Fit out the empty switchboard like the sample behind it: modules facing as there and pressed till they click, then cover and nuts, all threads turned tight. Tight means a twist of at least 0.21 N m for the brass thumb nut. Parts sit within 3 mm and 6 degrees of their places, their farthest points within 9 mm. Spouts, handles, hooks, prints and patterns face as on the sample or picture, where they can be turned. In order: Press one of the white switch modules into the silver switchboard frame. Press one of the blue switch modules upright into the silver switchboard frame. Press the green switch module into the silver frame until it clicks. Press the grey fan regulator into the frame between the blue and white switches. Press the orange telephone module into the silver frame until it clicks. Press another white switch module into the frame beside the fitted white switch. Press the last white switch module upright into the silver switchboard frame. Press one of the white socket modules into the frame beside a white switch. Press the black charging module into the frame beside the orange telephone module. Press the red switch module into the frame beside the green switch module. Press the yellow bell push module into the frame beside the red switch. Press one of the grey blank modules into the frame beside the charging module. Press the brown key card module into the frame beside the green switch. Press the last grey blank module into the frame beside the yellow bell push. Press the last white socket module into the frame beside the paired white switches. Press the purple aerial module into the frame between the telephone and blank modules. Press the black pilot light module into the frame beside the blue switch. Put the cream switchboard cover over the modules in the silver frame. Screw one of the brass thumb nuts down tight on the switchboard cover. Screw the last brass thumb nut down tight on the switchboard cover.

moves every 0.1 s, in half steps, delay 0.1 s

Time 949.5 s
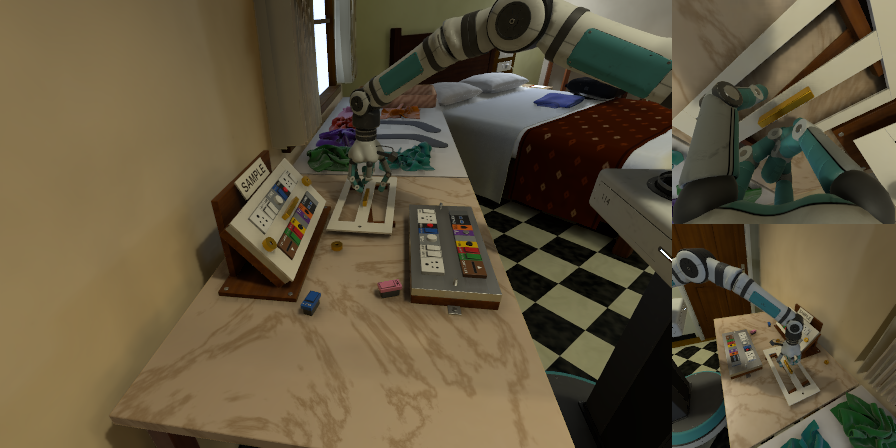C530 R516610496500600500401500517041t500457650i480507590m513517647r488517647l514504617e583503433

Rt500520497
R502496499
hold
Rt500501499
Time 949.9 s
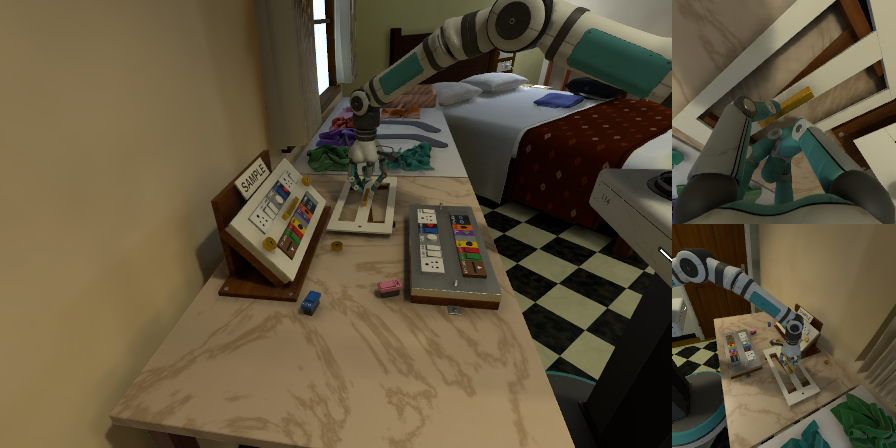C530 R516610496500600500401500517027t500481647i480507590m513518647r487518647l514504617e583503433

hold
hold
R501516498
R499532498
R499530498
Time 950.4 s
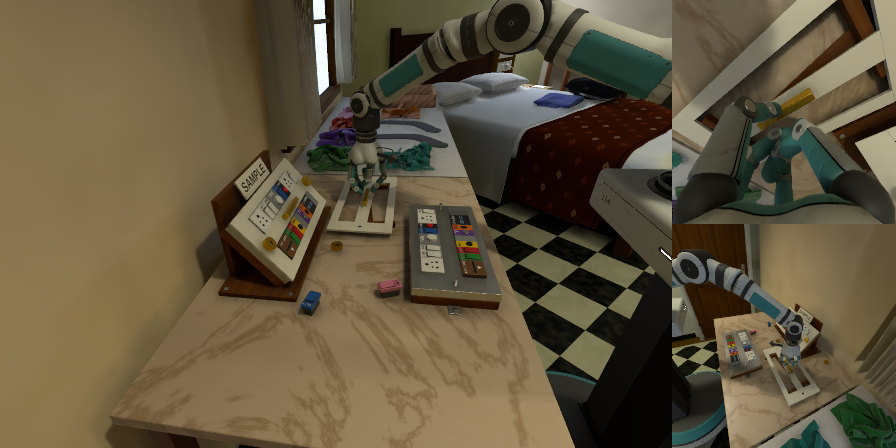C530 R516613496501600500401501517026t500482646i480507590m513518647r487518647l514504617e583503434

R501516498499500502500
R502508499
hold
hold
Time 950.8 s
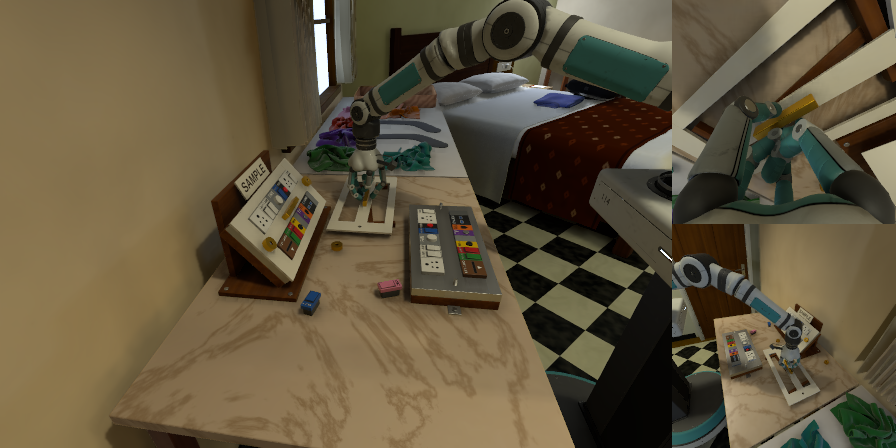C530 R516617496500600500401500517026t500482646i480507590m513518647r487518647l514504617e582506435

hold
Rt500514498m495493500r505493500
hold
Rm495493499r505493499
Rt500512496m494492498r505492498
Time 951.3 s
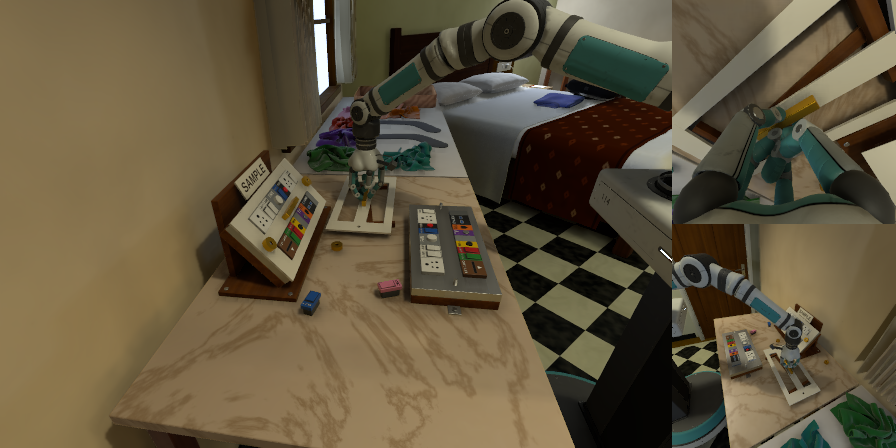C530 R516617496500600500401500517015t500490647i480507590m511515648r490515648l514504617e582506435

Rt500516493m494491497r507489496
Rt500521487m494490496
Rt500522486m493488495
Rt500518488
Rt500515490
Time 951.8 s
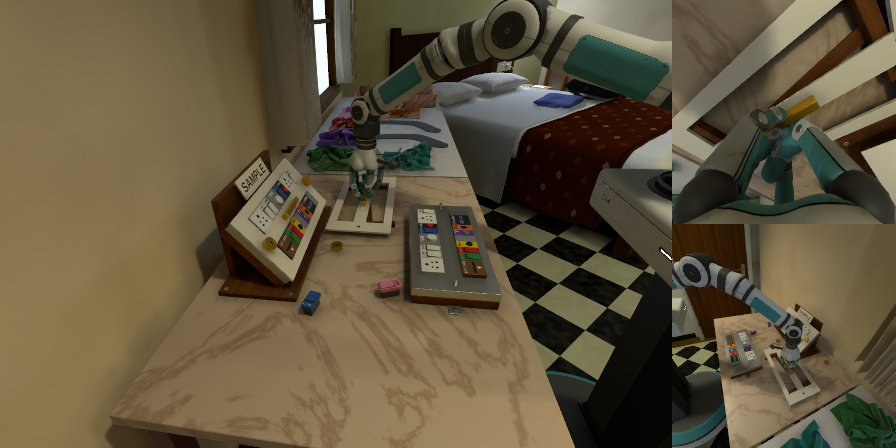C530 R516616496500600500401500517013t500492648i480507590m509515650r491515650l514504617e582506435

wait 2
R503484497
R509462490
R520436470
R535424447
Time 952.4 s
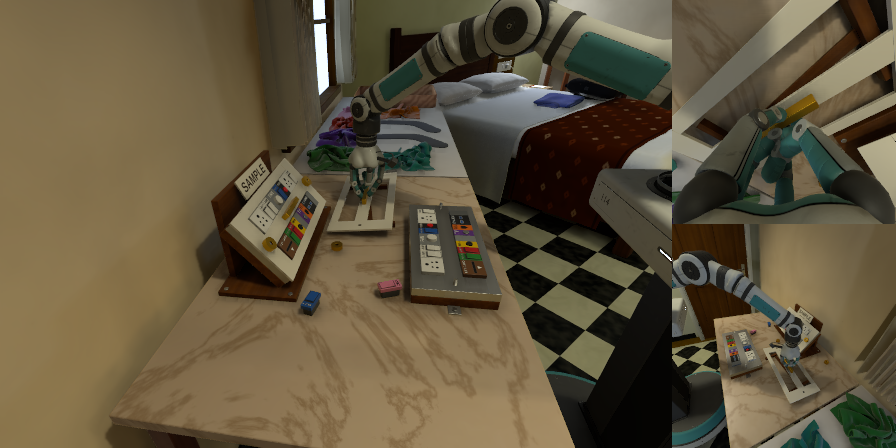C530 R517613496500600500401500517013t500492648i480507590m509515651r491515650l514504617e583503434

R550440424501500502500
R560468410501500504500
R567486400
R573494391499498502500
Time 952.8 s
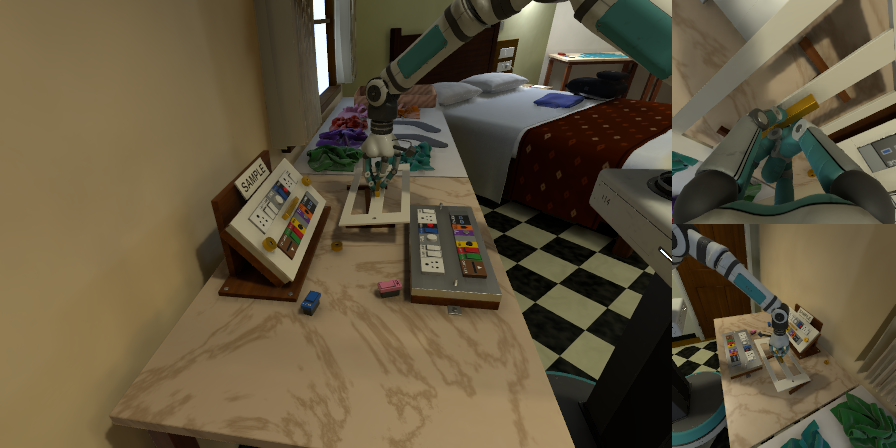C530 R527601480498600501402497517013t500492648i480507590m509515651r491515650l514504617e591482424

R577496386499498504500
R577496386499498504500
R577498386499498504500
R576500388
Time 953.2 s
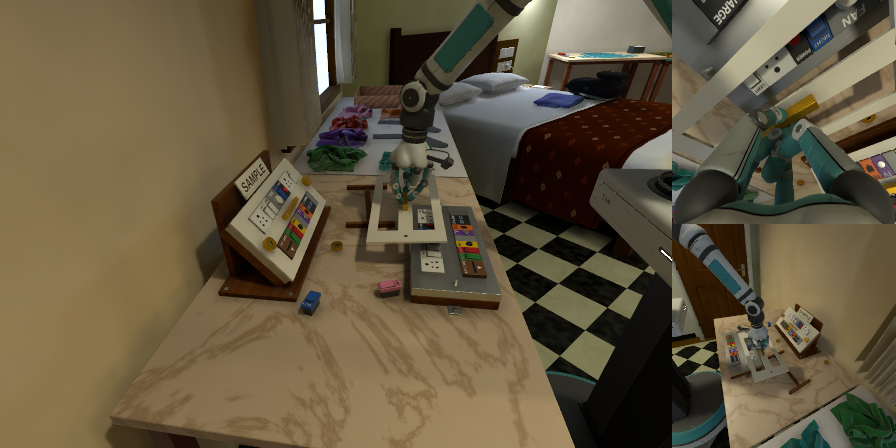C530 R543601456494600501401494516013t500492648i480507590m509515651r491515650l514504617e602466410

R570502397499500502500
R562506409499500504500
R544510435
R526508464
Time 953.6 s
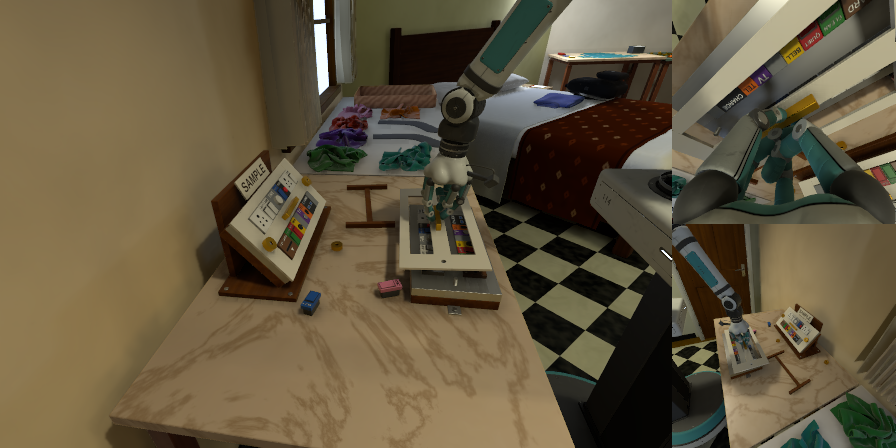C530 R558602433491600502402491516013t500492648i480507590m509515651r491515650l514504617e613457398

R512504485
hold
hold
hold
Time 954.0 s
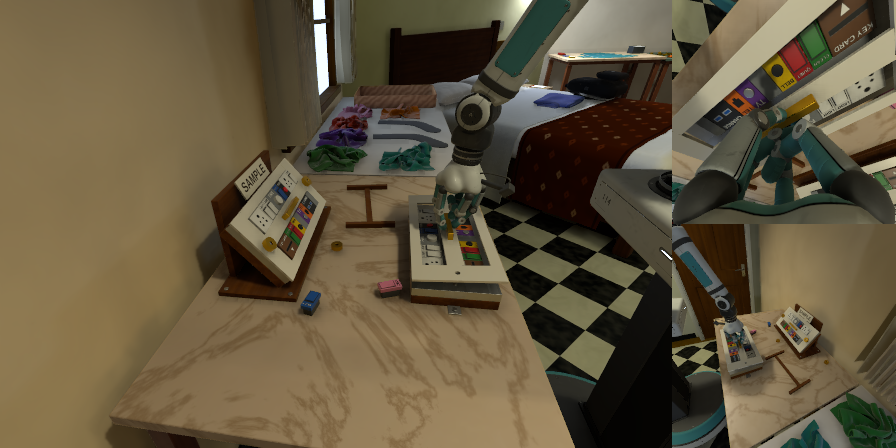C530 R561603428491600501402491515013t500492648i480507590m509515651r491515650l514504617e614456396

hold
hold
R501500502
hold
R502498501
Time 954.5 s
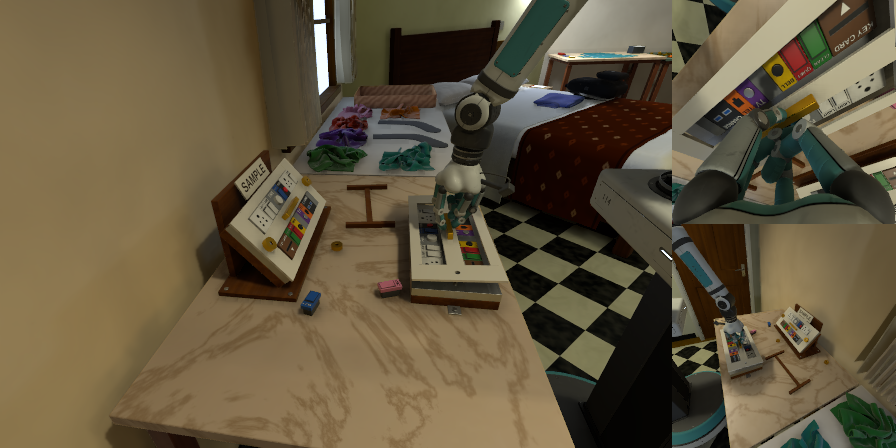C530 R561603428492600501402491515013t500492648i480507590m509515651r491515650l514504617e614456397

hold
hold
R503500497500500506500
R505502495501502511500
R505504497502502509500
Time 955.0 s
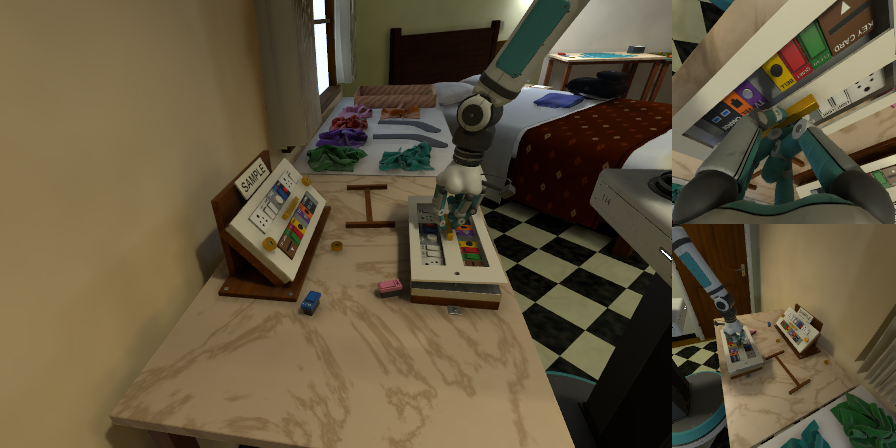C530 R561604428489599501402489516013t500492648i480507590m509515651r491515650l514504617e614456397

R502504501
hold
R502498501
hold
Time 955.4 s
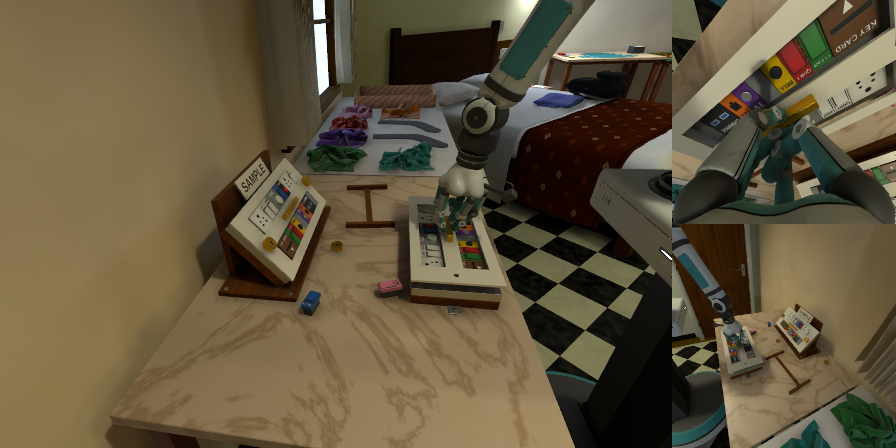C530 R561605428486599502402486516013t500492648i480507590m509515651r491515650l514504617e614456397

hold
hold
hold
hold
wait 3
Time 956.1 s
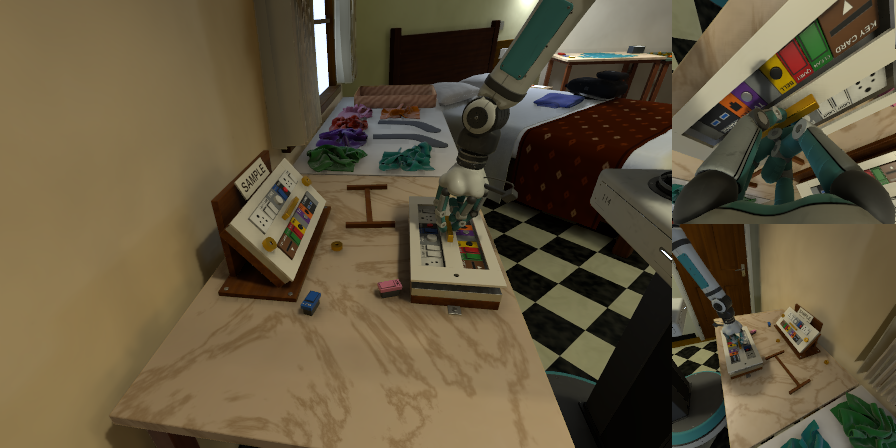C530 R561605428486599502402486516013t500492648i480507590m509515651r491515650l514504617e614456397

hold
R502500501
R502504501
R500506500
R500508500
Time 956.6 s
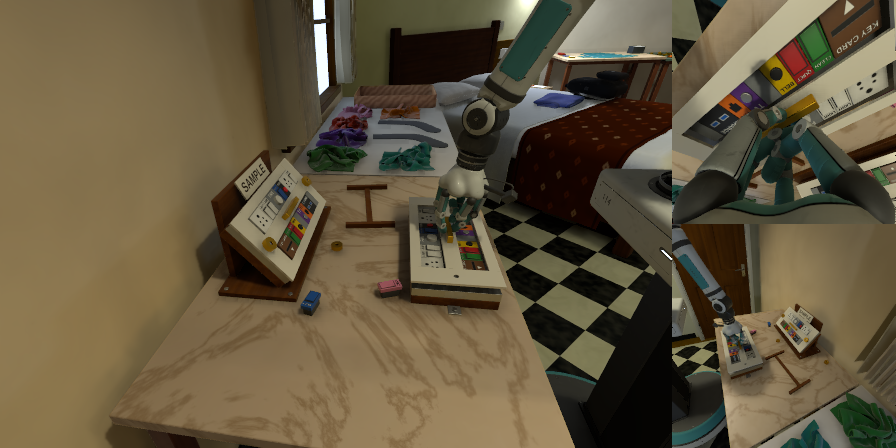C530 R561606428486599502402486516013t500492648i480507590m509515651r491515650l514504617e614456397

R502510501
R504510501
R502508501
R502508499
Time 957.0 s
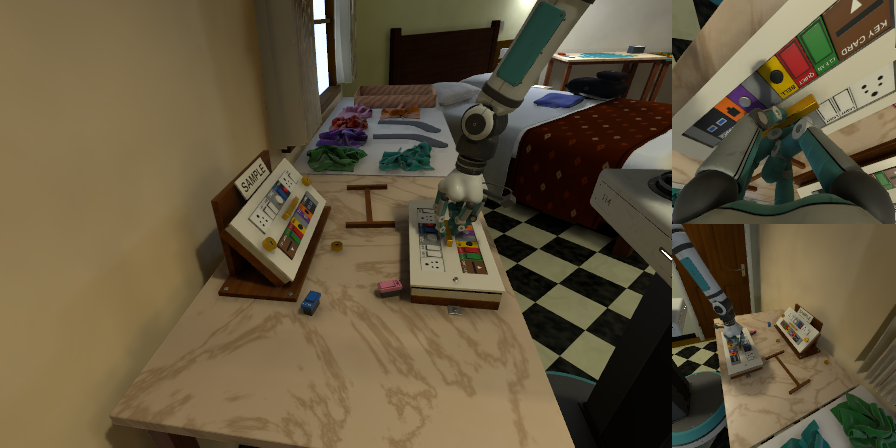C530 R561608428486599502402486516013t500492648i480507590m509515651r491515650l514504617e612457399

R502508499
R502506501
R502500501
hold
hold
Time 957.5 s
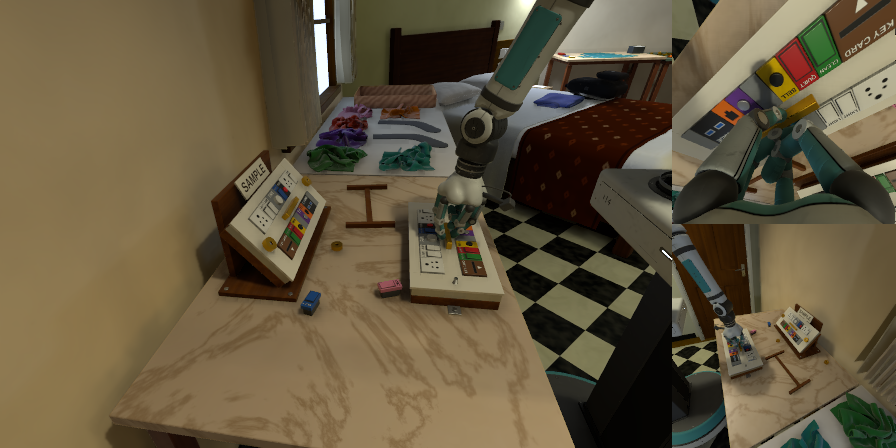C530 R561610428486599502402486516013t500492647i480507590m509515651r491515650l514504617e610458400

Rt500500499m500496498r500497498
Rt500483503m507505500r492505500
Rt500485502m508505500r491504500
Rt500484502m508505500r490504500
Rt500482502m505506499r495505499
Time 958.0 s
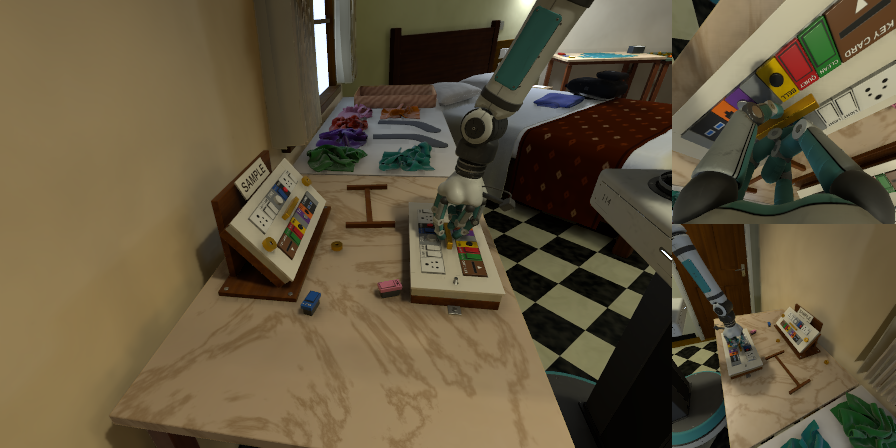C530 R561610428486599502402486516025t500484648i480507590m514518650r486518650l514504617e610458400

Rt500481503m499501498r502501498
Rt500485504m496498497r505499497
Rt500490507
R504504499t500502506
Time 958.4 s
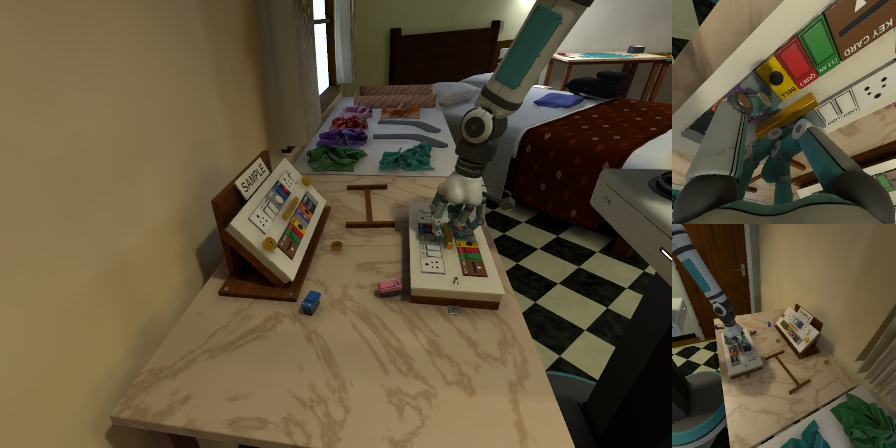C530 R561609428486599502402486516036t500473648i480507590m516520648r484520648l514504617e611458399

Rt500508503r502499499
Rt500512500r501499500
Rt500507500
R494508500t500503498i508497529m495494500r504494500l483495522
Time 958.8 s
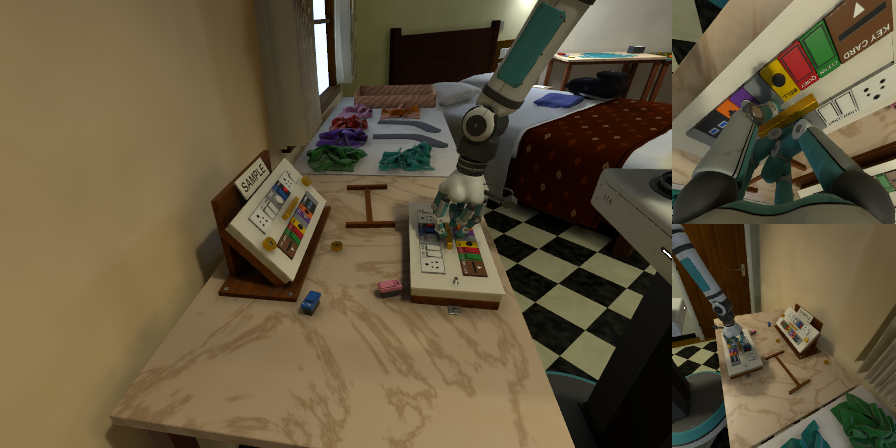C530 R562609428487599502402487516028t500481652i480507590m514519647r487519647l514504617e611458399

R496496501t500495493i539487556m497496499r503496500l467490530
R498484499t500487493i542485550m500500499r500499499l466490524
R500472500t500488496i535488528m504505499r496505499l474492511
R496468501t500490500i524490510m506508500r494508500l483496503
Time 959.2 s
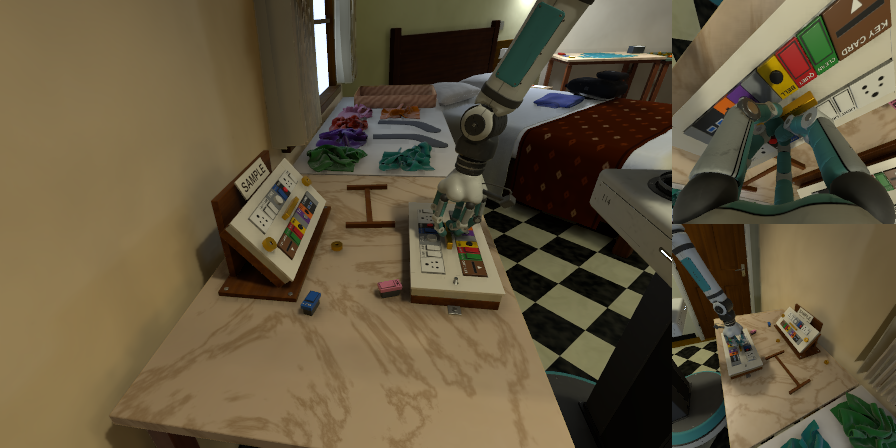C530 R561607428486599502402486516022t500480646i504501637m511515646r489516647l489495643e612457398

R472470505500498500500
R444478508499496498500t500498501l496499500
R411496513500494494500t500500501
R385516519500490494500
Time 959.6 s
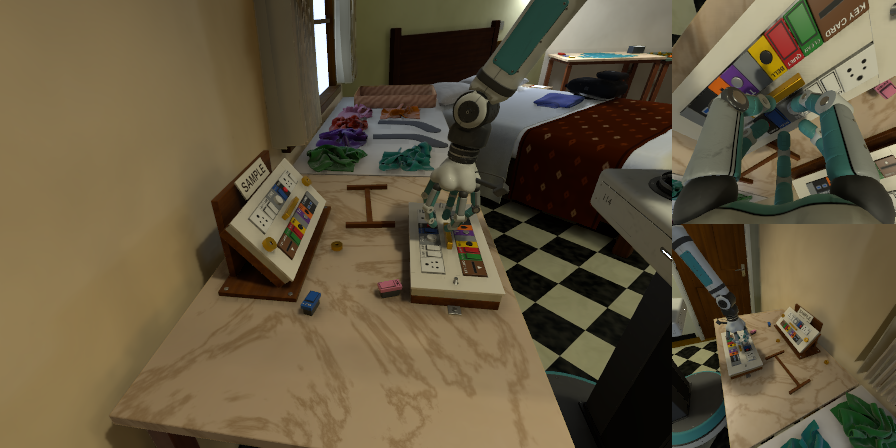C530 R555601428487599501402487515041t500471646i527491646m517523646r483523647l473491646e613456396

R371528519500490494500
R369532518500490494500
R369532518500490494500
R371532519500490494500
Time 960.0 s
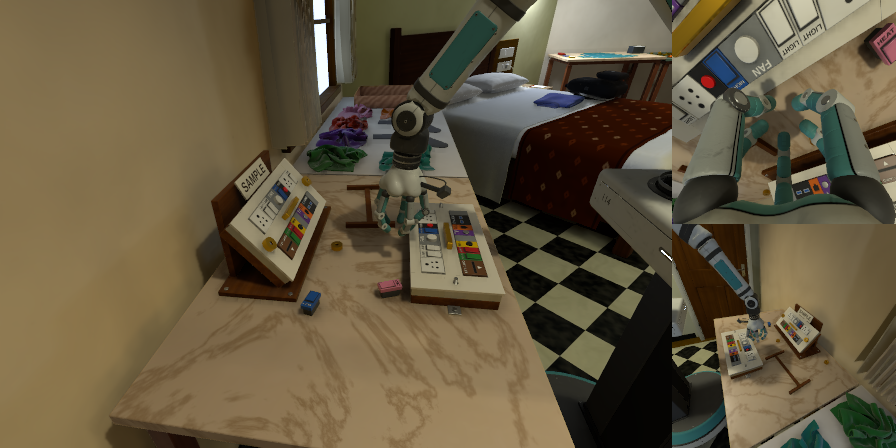C530 R527607432493600501401493507042t500471647i527491647m517523646r483523647l473491646e593468402

R377532518500490494500
R392530516501490496500
R422522512501494498500
R452512508500496500500
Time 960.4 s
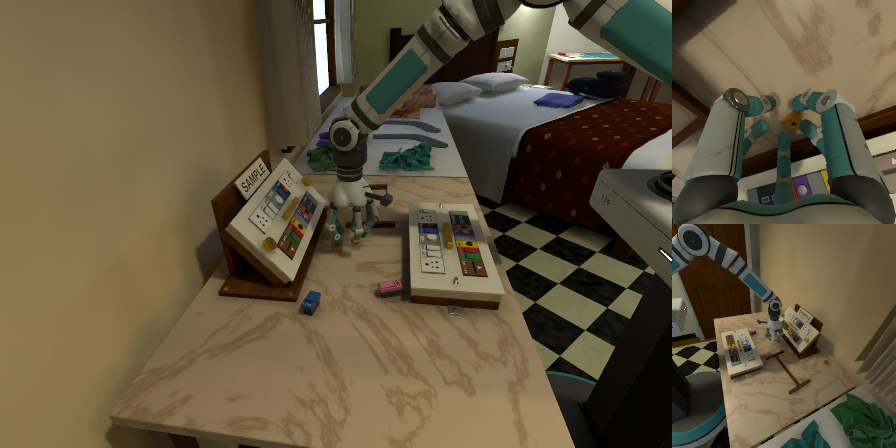C530 R500615436499600500400499500042t500471647i528491647m517523646r483523647l473491646e575488406

R479504502
hold
hold
hold
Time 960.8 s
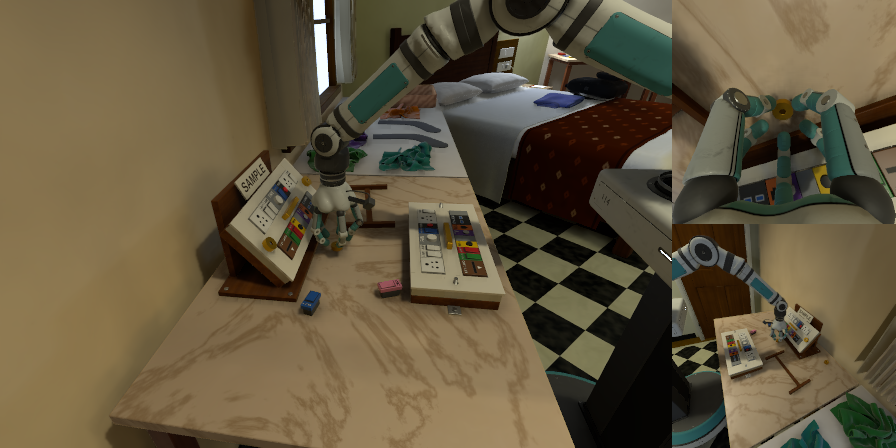C530 R494617437500600500400500498042t500471647i528491647m517523646r483523647l473491646e571494406

R501514502500500500500
R501528502
R501526502
R502516501
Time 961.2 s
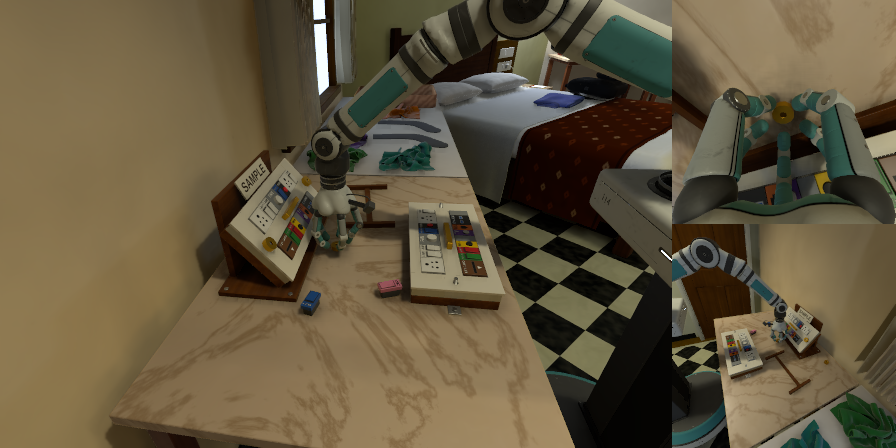C530 R493620437500600500400500498042t500471647i528491647m517523646r483523647l473491646e570496407

R502508501
hold
hold
hold
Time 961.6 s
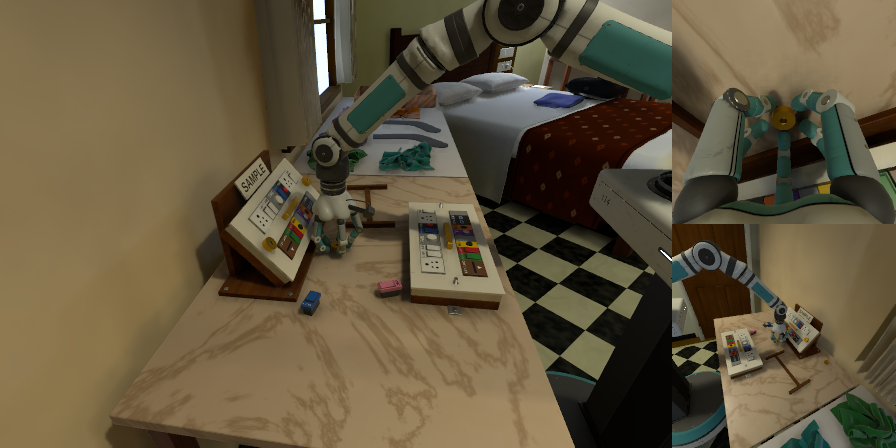C530 R493622437500600500400500498042t500471647i528491647m517523646r483523647l473491646e569498407

Rt500504500i497501500m498497500r502497500l503501500
Rt500505500i495502500m497496500r503496500l504501500
Rt500505500r503495500l504501500
Rt500505500i495502500m497496500r503495500l504502500
Rt500505500i495502500m497496500r504495500l504502500
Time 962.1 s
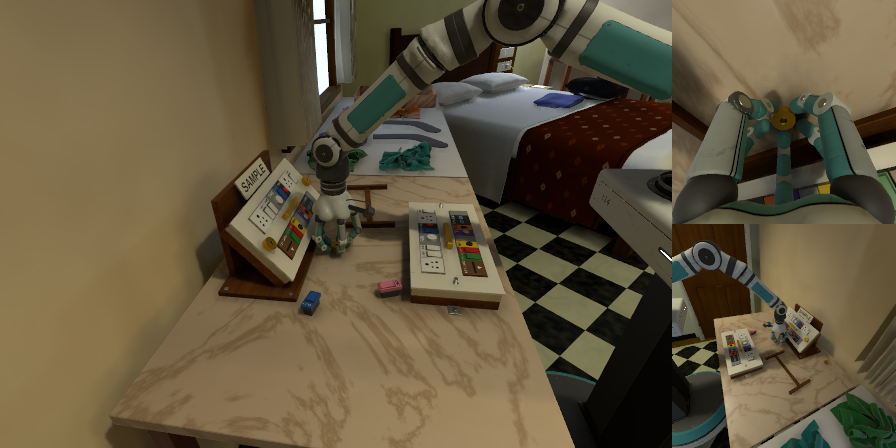C530 R493622437500600500400500498032t500476647i523492647m514520647r486519647l476492646e569498407

Rt500505500i495502500m497496500r504495500l504502500
Rt500501500i497501500m500499500r501499499l505501500
Rt500500499i500500499l505501500
Rt500506498i493502497m496494497r505493497l505501498
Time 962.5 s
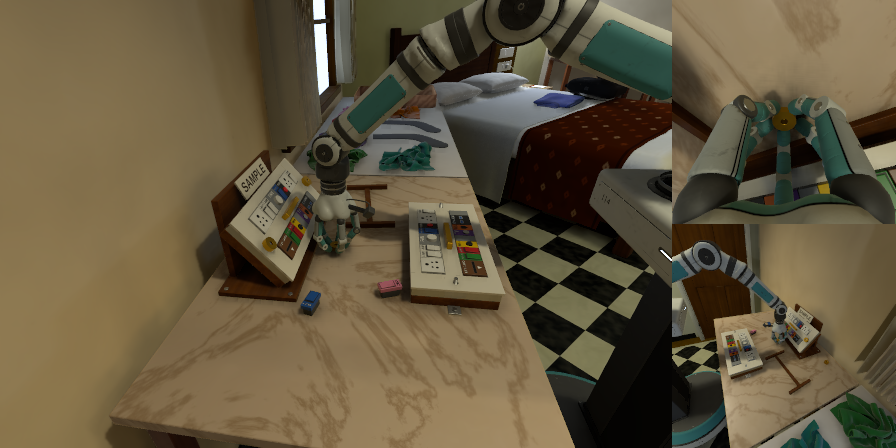C530 R493622437500600500400500498028t500479648i521493648m513518647r487517648l480494647e569498407

Rt500511495i486505493m491488493r510487493l511503494
Rt500516492i479507488m487482488r513482488l517506489
Ri479507488m487482488r514482487l518506489
Rm487483488
hold
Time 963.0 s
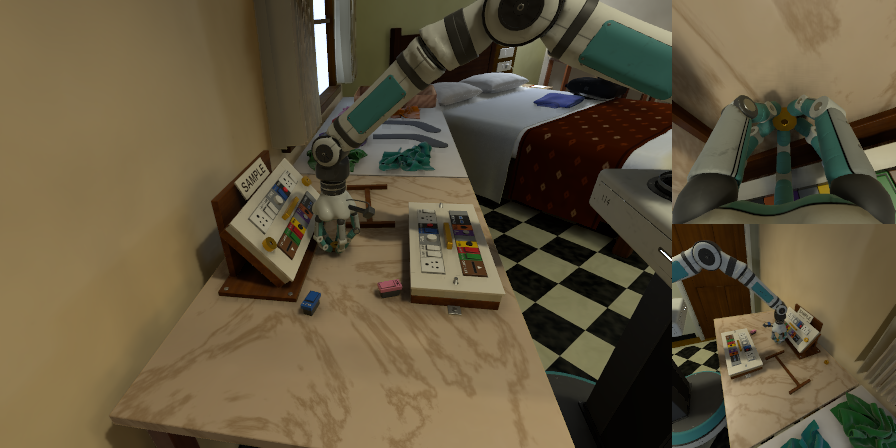C530 R493622437500600500400500498024t500480647i520494647m513517647r488516647l482494646e569498407

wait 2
R517488507500494500500
R538478514500486500500
R569462529500474500500
R595450540500464500500
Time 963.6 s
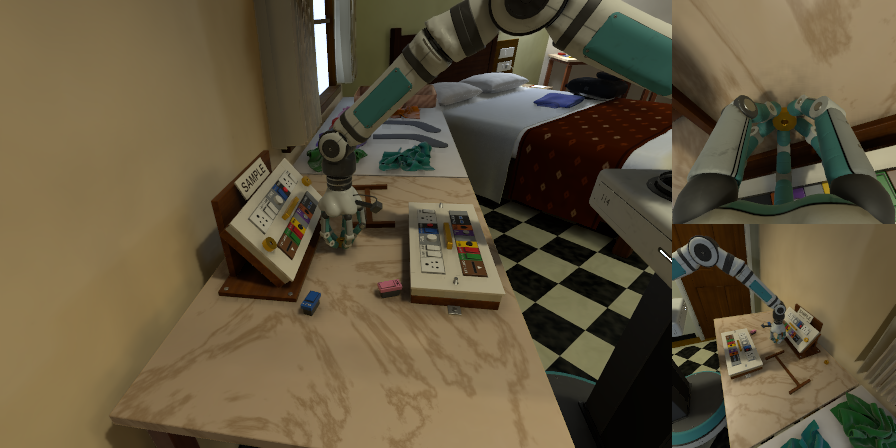C530 R499619440500600500400500490024t500480647i520494647m513517647r488516647l482494646e571494408

R613444549500456500500
R623446552501452498500
R627452553501450498500
R625460552501450498500
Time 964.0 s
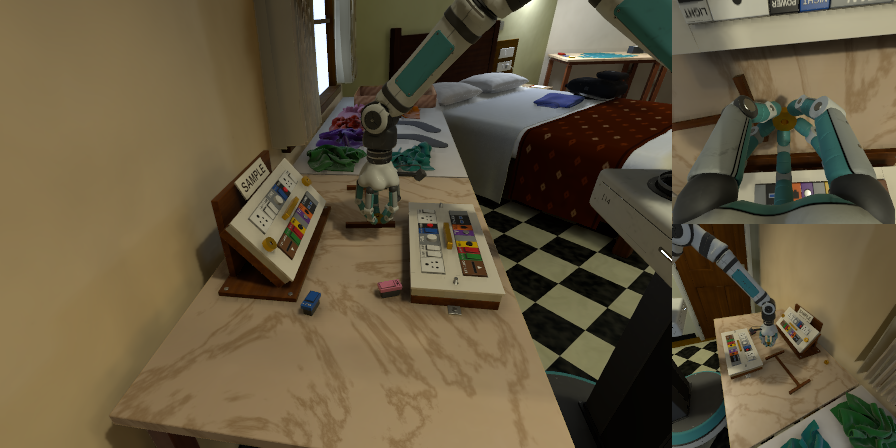C530 R524608451500600500410500457024t500480647i520494647m512517647r488516647l482494646e586478411

R625474552501452498500
R624490554501452498500
R617500550501454498500
R604504545500458500500
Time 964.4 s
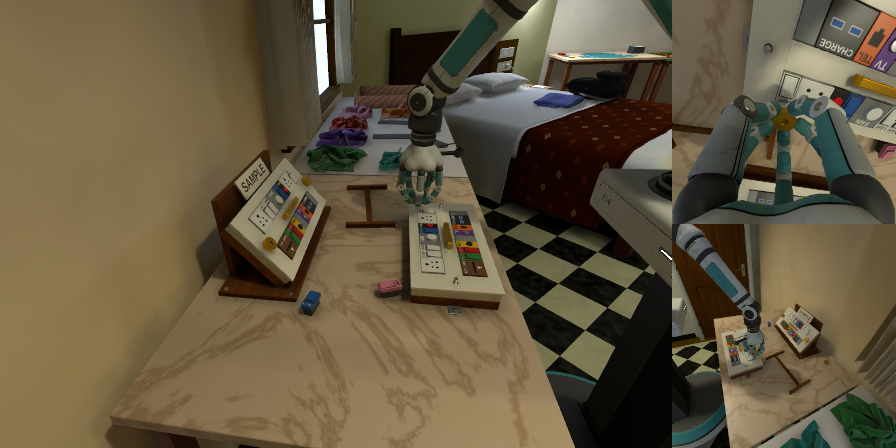C530 R552604462500600500432500427024t500480647i520494647m512517647r488516647l482494646e602468414

R577506531501470498500
R547504519501482498500
R521502508501490498500
Rr514483488
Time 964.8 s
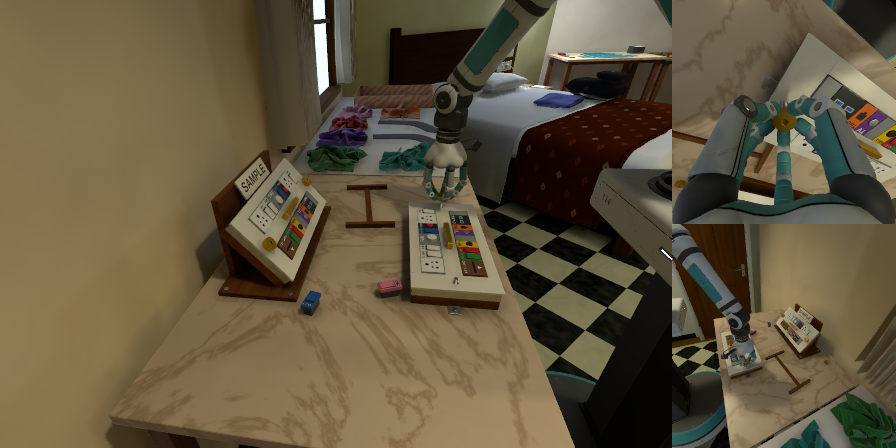C530 R566605469500600500448500415024t500480647i520494647m512517647r488516647l482494646e609466417

hold
hold
hold
hold
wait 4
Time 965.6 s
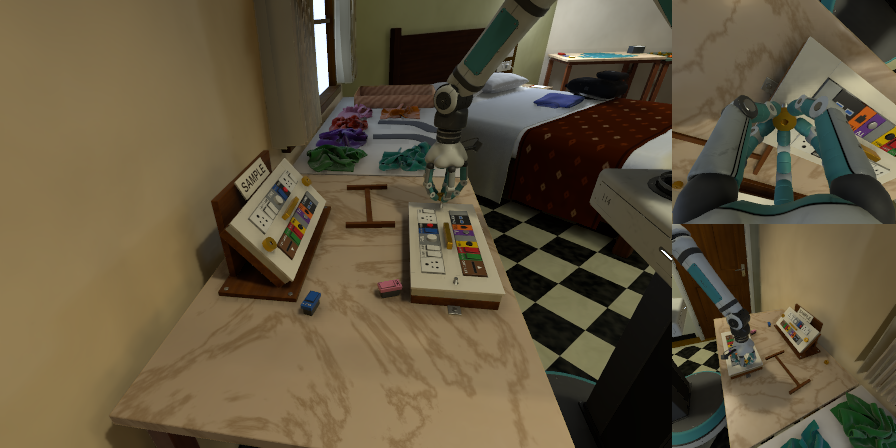C530 R566605469500600500448500414024t500480647i520494647m512517647r488516647l482494646e609466417

hold
R502500499
R502504499
R502508499
R502510499
R502510499
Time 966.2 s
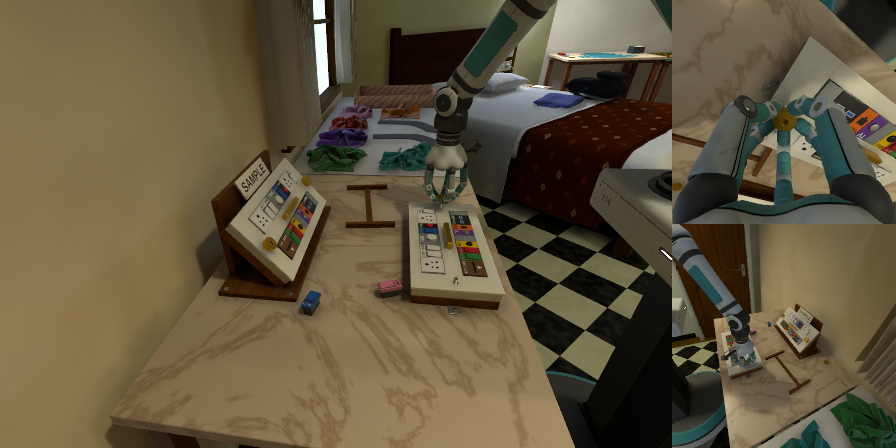C530 R566607469500600500448500414024t500480647i520494647m512517647r488516647l482494646e609466418

R502508501501500502500t501514492i480508488r514484488l517506489
R502508501
R502508499500500500500
hold
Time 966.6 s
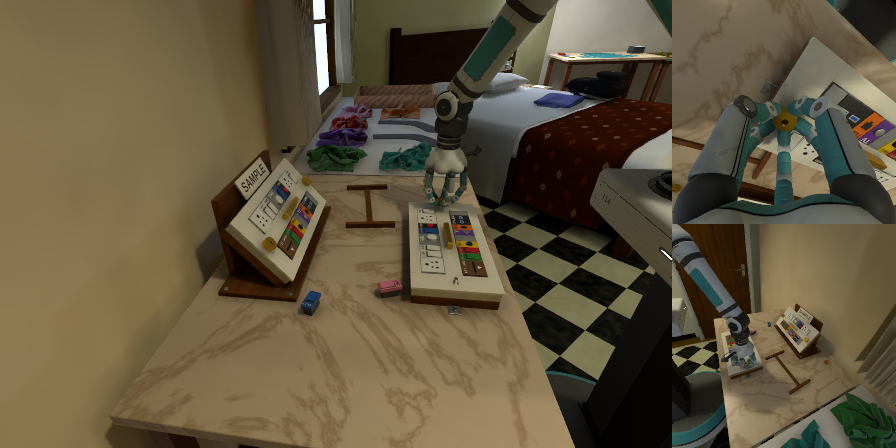C530 R566609469500600500448500414024t500481646i520494647m513517647r488516647l482495646e608467419

hold
hold
R502498499500544500500
R502498499500590500500
R502498501502604501500
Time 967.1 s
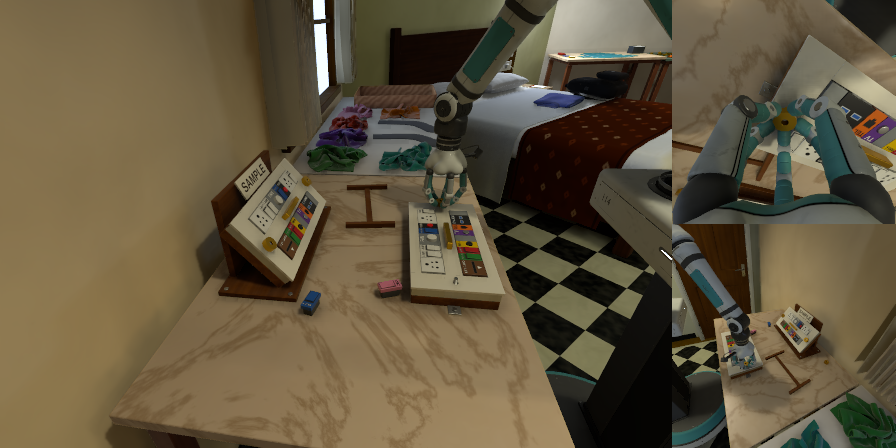C530 R566610469500600500437500422024t500481646i520494647m513517647r488516647l482495646e608468420

R502498501502604501500
R500498500500604500500
R500498500500596500500
R500498500500558500500
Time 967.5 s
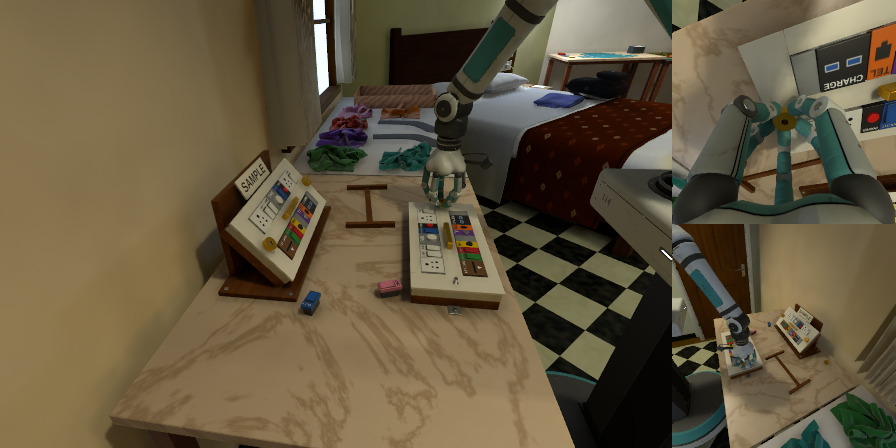C530 R567610469500600500400500491024t500481646i520494647m513517647r489516647l482495646e608468419

R500498500500520500500
hold
hold
R500498500502500501500t501511495i485507492m490487492r510488492l513504493
